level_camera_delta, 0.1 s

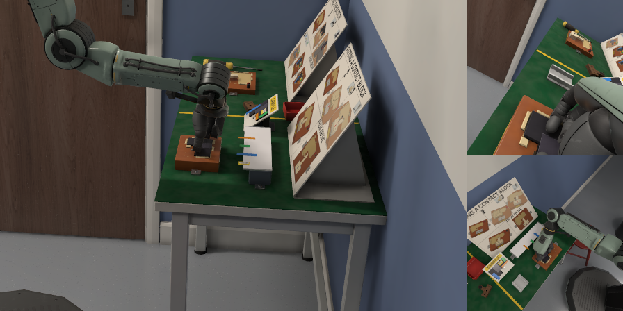R -44 831 1835, -12 99 2, 13 0 99, 17, tips 22 31 128, 23 82 130, 8 52 89, -14 48 80. Base. Camera 861, 2 42 91, 100 -5 0

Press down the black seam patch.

R501497497499499500499t500501500i500500500m500500500r500500500 B500500500
